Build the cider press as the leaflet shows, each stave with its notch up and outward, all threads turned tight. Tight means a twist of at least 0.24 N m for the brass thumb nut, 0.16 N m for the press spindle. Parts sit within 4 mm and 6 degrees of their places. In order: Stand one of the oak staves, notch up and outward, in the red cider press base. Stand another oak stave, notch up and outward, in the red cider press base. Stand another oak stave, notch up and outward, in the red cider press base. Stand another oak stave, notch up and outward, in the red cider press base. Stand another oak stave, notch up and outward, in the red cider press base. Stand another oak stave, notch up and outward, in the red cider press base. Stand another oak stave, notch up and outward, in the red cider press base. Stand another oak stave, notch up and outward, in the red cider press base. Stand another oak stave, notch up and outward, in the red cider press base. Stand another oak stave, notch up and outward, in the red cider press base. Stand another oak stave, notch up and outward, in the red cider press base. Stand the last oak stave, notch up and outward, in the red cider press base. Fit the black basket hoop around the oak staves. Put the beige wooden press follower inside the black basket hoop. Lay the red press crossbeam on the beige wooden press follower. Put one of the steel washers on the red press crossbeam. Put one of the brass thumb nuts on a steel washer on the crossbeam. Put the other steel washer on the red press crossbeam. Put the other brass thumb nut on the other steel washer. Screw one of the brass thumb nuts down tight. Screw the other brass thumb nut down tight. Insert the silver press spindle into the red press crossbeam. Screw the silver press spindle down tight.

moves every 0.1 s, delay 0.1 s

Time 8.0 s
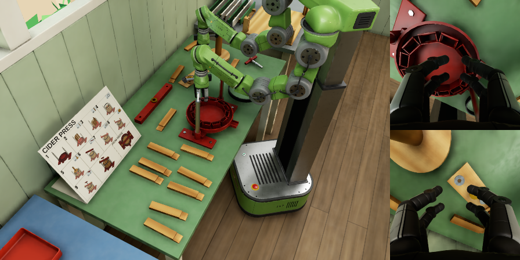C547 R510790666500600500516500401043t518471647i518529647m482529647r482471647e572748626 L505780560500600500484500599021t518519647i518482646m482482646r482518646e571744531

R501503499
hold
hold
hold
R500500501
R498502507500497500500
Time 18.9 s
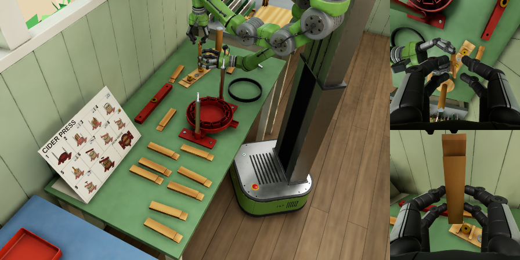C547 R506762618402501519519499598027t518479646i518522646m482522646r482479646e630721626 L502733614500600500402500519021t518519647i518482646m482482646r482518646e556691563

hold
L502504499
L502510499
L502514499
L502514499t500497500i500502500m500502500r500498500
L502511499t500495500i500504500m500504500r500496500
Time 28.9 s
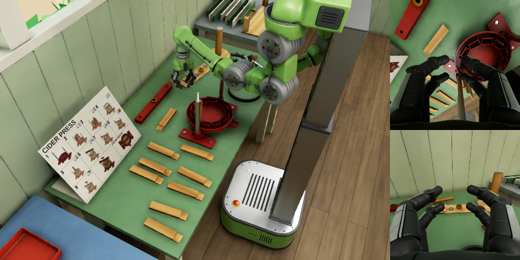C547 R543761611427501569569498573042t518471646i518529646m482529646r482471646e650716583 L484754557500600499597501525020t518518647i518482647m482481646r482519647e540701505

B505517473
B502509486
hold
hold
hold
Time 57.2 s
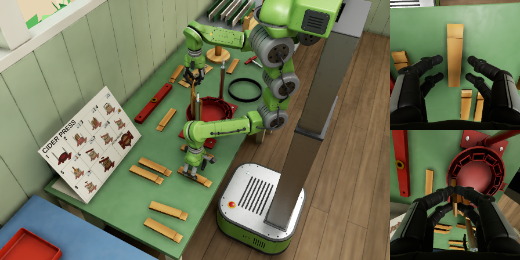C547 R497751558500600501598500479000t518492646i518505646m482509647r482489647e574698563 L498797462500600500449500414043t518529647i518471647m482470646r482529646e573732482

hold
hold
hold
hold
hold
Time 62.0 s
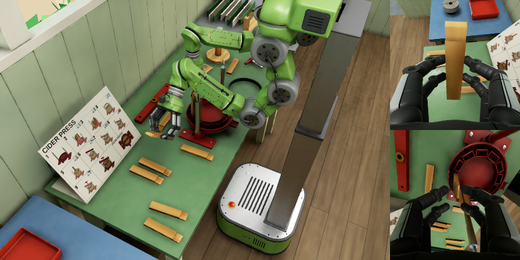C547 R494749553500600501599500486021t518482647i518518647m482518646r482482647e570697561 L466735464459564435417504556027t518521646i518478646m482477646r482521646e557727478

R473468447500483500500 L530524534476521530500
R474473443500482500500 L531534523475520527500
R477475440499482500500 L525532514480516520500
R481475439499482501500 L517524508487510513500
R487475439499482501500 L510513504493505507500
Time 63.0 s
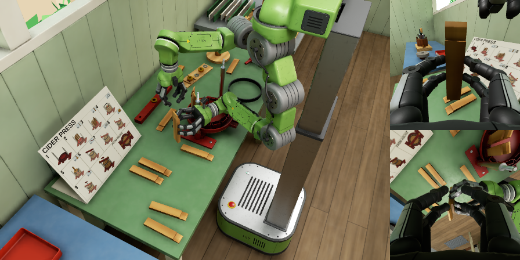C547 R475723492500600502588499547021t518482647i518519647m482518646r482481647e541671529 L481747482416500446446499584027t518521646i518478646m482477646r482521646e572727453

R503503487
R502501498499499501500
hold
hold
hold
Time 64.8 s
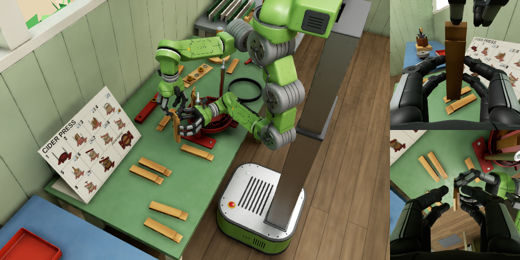C547 R476727484500600500584500554021t518482647i518519647m482518646r482481647e541672525 L481747482416500446446499584027t518521646i518478646m482477646r482521646e573727453

R502505500i500495500r500505500
R502502501t500505500i500494500m500495500r500505500
Rt500505500i500494500m500495500r500505500
Rt500505500i500494500m500495500r500505500
Rt500505500i500494500m500495500r500505500
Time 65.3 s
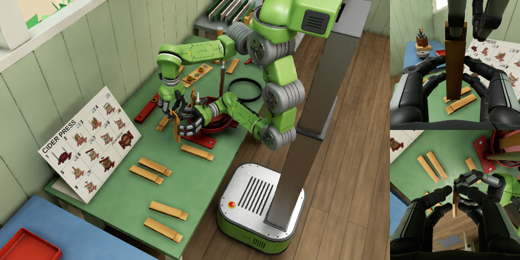C547 R476730484500600500584501554006t518489647i518512647m482512647r482488647e541675526 L481747482416500446446499584027t518521646i518478646m482477646r482521646e573727453

Rt500505500i500494500m500499500r500501500
Rt500502499i500496498m500495498r500505498 Lt500494498i500510497m500509497r500492498
R502499500t500505497i500492495m500490496r500510495 Lt500498499i500504499m500503499r500497499
R502498500t500502498i500496497m500495498r500506497 L502498501t500501500i500499500m500499500r500501500
Ri500497498m500495498 Lt500501500i500499500m500499500r500501500
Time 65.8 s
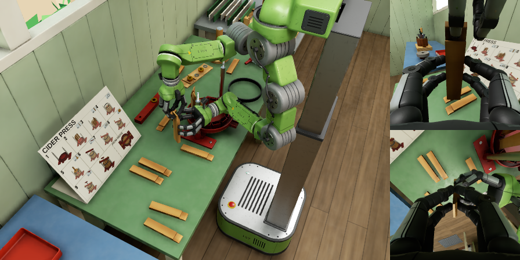C547 R476730484500600500584501554000t518494647i518506646m482510647r482490647e541675526 L481747482416500446446499584028t518521646i518478646m482477646r482521646e573727453

Lt500502500i500498500m500498500r500502500
L501499500t500502500i500498500m500498500r500502500
Lt500506500i500495500m500494500r500506500
Lm500496500
hold
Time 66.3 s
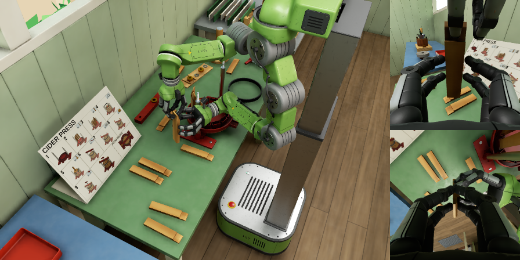C547 R476730484500600500584501554000t518494646i518507646m482510647r482490647e541675526 L481747482416500446446499584035t518525646i518474647m482474646r482525646e573727453

Lt500502500r500502500
hold
R502499501 L502499501r500501500
hold
L501499501
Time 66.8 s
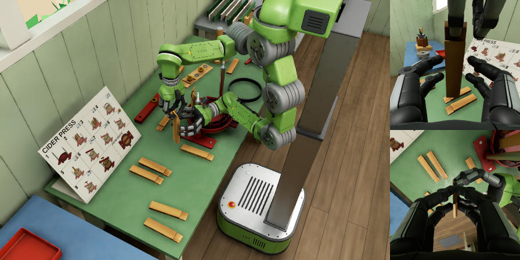C547 R476730484500600500584501554000t518494646i518507646m482510647r482490647e541675526 L481747482416500446446499584042t518529646i518471647m482471646r482529646e573727453

hold
hold
hold
hold
hold
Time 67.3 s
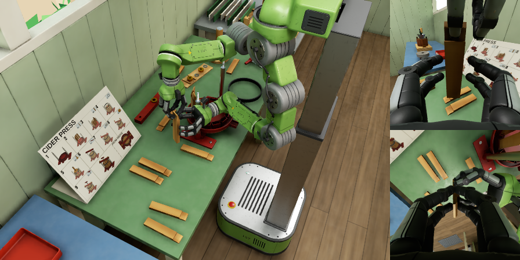C547 R476730484500600500584501554000t518494646i518507646m482510647r482490647e541675526 L481747482416500446446499584042t518529646i518471647m482471646r482529646e572727453

hold
hold
hold
L509499505
L517499509
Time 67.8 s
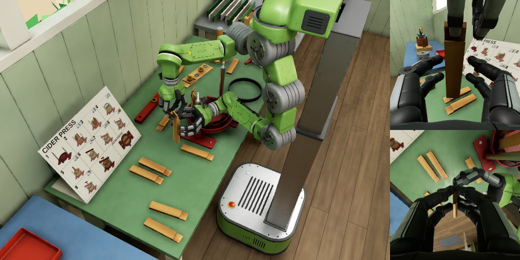C547 R476730484500600500584501554000t518494646i518507646m482510647r482490647e541675526 L481747482416500446446499584042t518529646i518471647m482471646r482529646e572727453

L525500508
R502499502501501500500 L530500502
R505499505501507500500 L527499482
R510501509501515500500 L521499462
R521507514502527501500 L517499450
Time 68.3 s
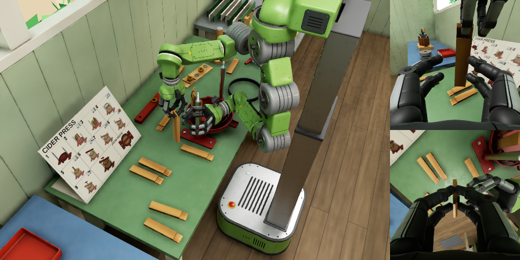C547 R477730485500600501587500550000t518494646i518507646m482510647r482490647e542676526 L493747481416500446446499584042t518529646i518471647m482471646r482529646e567725445

R531514517502539501500 L514499448
R538518518500545503500 L510499460
R541519519499547504500 L507499475
R541515521499548504500 L505499489
R539509522498548503500
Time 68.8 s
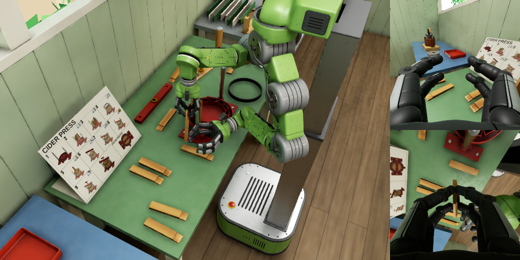C547 R492737493496600502598504483000t518494646i518507646m482510647r482490647e557694534 L498747459416500446446499584043t518529646i518471647m482471646r482529646e576714428

R540508522497548501500
R541510524497549499500e535514523 Le501500501
R537515530497549498500e533510526
R530518537497548497500e530511528 L501500501
R518518542497544496500e524512525
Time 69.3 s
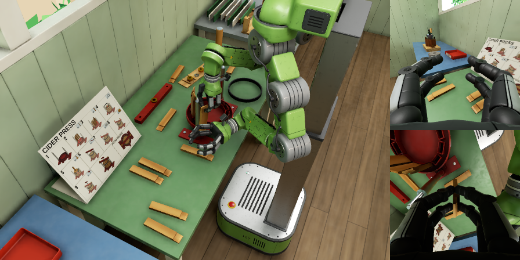C547 R513743506495600501548504412000t518494646i518507646m482510647r482490647e576706547 L499747458416500446446499584043t518529646i518471647m482471646r482529646e576713428

R507515543497538497500e515513520 Le501500500
R500512537498529498500e510510514
R498508528499521498500e506505510
R498504518500513499500e503500506
R499502511500508499500e502499503
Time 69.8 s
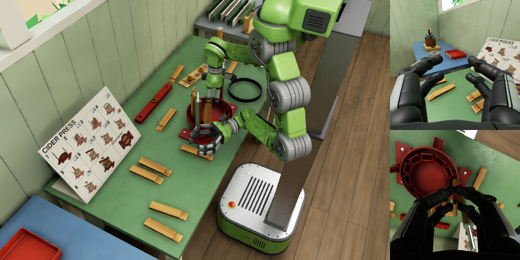C547 R517750526499600498486498401000t518494646i518507646m482510647r482490647e585711557 L499747458416500446446499584043t518529646i518471647m482471646r482529646e577713428

R500501506
R501500503500501500500
R501499501
hold
hold
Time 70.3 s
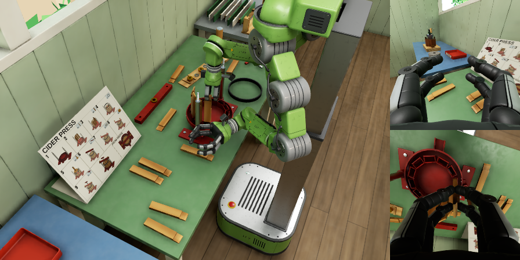C547 R517751529499600498479497402000t518494646i518507646m482510647r482490647e585711558 L499747458416500446446499584043t518529646i518471647m482471646r482529646e577713428

hold
R500500500
L500499501
R500500501
hold
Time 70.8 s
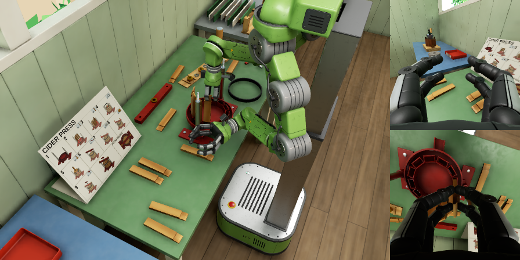C547 R516751529499600498479498402000t518494646i518507646m482510647r482490647e585711558 L499747458416500446446499584043t518529646i518471647m482471646r482529646e577713428

hold
hold
hold
hold
hold
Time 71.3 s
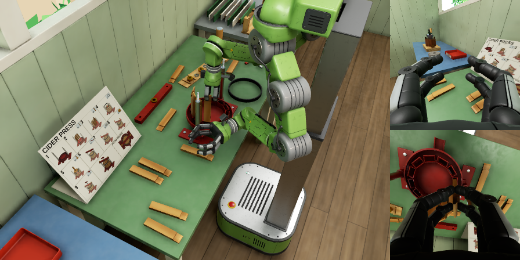C547 R516751529499600498479498402000t518494646i518507646m482510647r482490647e585711558 L498747458416500446446499584043t518529646i518471647m482471646r482529646e577713428

R500500500
R500502500
R500504499
R500505499
R500507500
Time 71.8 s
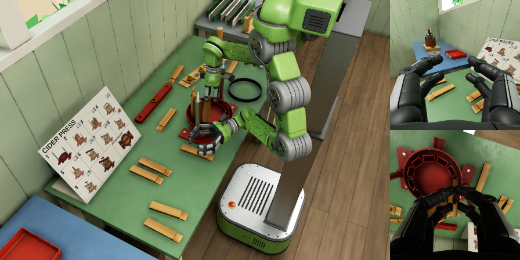C547 R516752528500600498479498402000t518494646i518507646m482510647r482490647e585712558 L499747458416500446446499584043t518529646i518471647m482471646r482529646e577713428

R500509500
R501509500
R501506501
hold
hold
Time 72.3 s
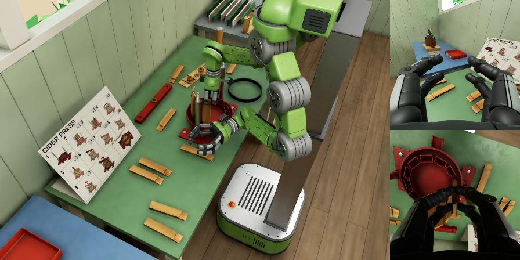C547 R516756528500600498479498402000t518494646i518507646m482510647r482490647e585714558 L498747458416500446446499584043t518529646i518471647m482471646r482529646e577713428

hold
R501500500
R500502500
R500504501
R501507501
R501511500
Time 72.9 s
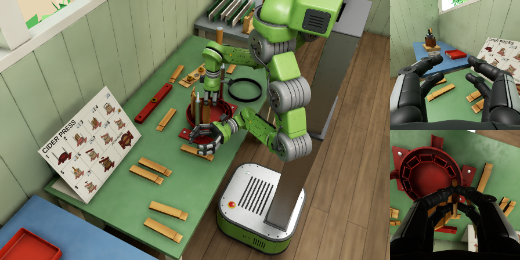C547 R516758528500600498479498402000t518494646i518507646m482510647r482490647e585715558 L498747458416500446446499584043t518529646i518471647m482471646r482529646e577713428

R501511500t500500499i500498499m500496498r500504498
R501506501t500495500i500504500m500501499r500499499
R501501501t500490501i500510501m500506500r500494500
R501497501t500489501i500511501m500508500r500492500
R500491503
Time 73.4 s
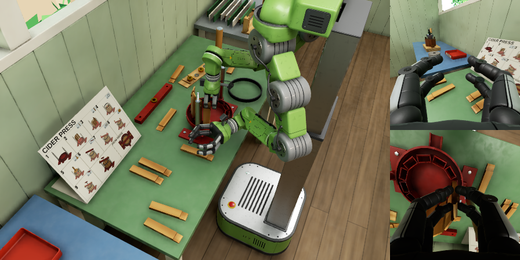C547 R516762528500600498479498402005t518489646i518510646m482512646r482488646e585717558 L498747458416500446446499584043t518529646i518471647m482471646r482529646e577713428

R499485507t500497500
R497483518i500502500 L497497504502498499500
R494485535 L491492510506494497500e514512520
R492490550 L481487521513486493500e512524543
R489495560 L467484532522478489500e496535572
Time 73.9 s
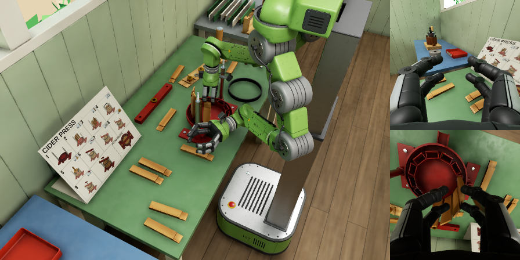C547 R514755536499600497479497402021t518481647i518518647m482519647r482482646e585714560 L497746459418504442442497582043t518529646i518471647m482471646r482529646e580715432

R490499555 L455492533527474484500e472536592
R492501540 L448509525529472480500e447529593
R495500522 L448524509528471481500
R498500508 L454535491526468484500
L468542473525464492500
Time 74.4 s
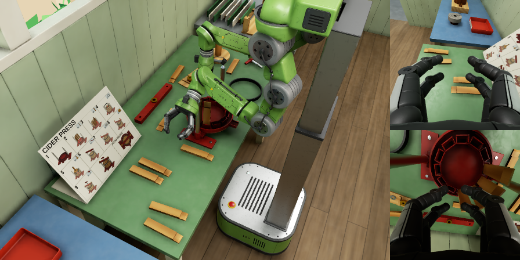C547 R510754560499600497479497402021t518481647i518518647m482519647r482481646e584711565 L475748471461553425409489540043t518529646i518471647m482471646r482529646e561730475

L486545460523461503500
L501548455521460512500
L509551456522461516500
L510551456524462517500
L507548454525462516500
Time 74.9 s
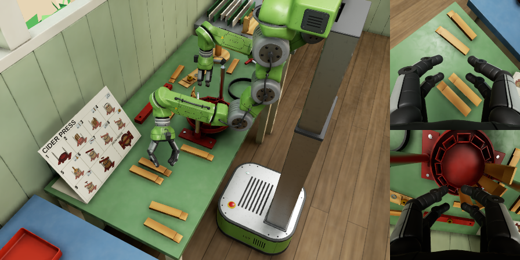C547 R510754559499600498479498402021t518481647i518518647m482519647r482481646e585711565 L467774452502584445408481466043t518530646i518471647m482471646r482529646e542731479

L504543451526462514500
L501537449527463512500
L501527455523469509500
L502517468516478506500
L503510483509487503500
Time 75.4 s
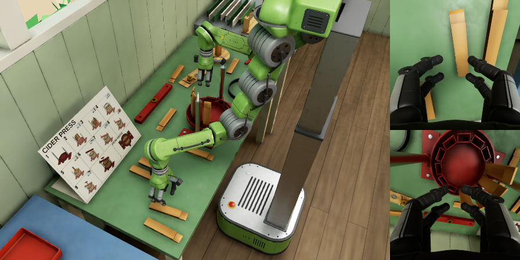C547 R509754560499600498479497402021t518481647i518518647m482519647r482481646e584711565 L467794427503600492455494411043t518529646i518471647m482471646r482529646e535730467

L503504495
L503500501500499501500
hold
hold
L501505500
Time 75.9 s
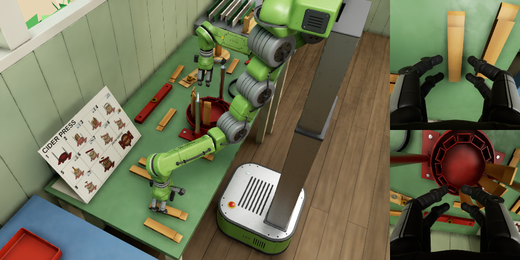C547 R510754560499600498479497402021t518481647i518518647m482519647r482481646e584711565 L467797423500600500465500406043t518529646i518471647m482471646r482529646e533729463

L501512500
L502517501
L502519502t500498500i500503500m500502500r500498500
L502516501t500496500i500505500m500504500r500495500
L501511500t500496500
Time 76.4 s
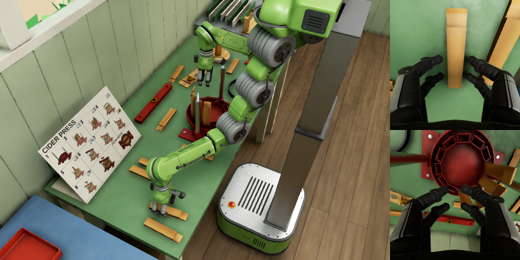C547 R510754559500600498479498402021t518481647i518518647m482519647r482481646e584711565 L467804423500600500465500406042t518529646i518471647m482471646r482529646e533729463

L501505500t500496500i500505500m500504500r500495500
L501502500t500496500i500505500m500504500r500495500
Lt500496500m500504500
Lt500499500i500502500m500501500r500499500
Lt500497499i500507498m500506498r500494498
